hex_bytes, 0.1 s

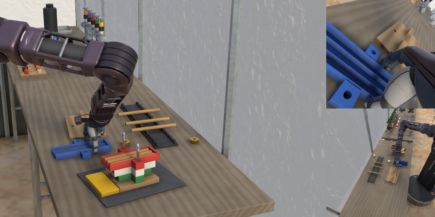R -208 660 1411, 0 100 0, -41 0 91, 52, tips 12 9 104, 20 74 105, 5 74 105, -8 34 52, -17 33 47. Base. Camera 676, 1 35 94, 100 -2 0

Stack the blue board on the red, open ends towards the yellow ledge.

8037FD7868008008008888008008008008008008008008008017FE7F27F78007F0800800800
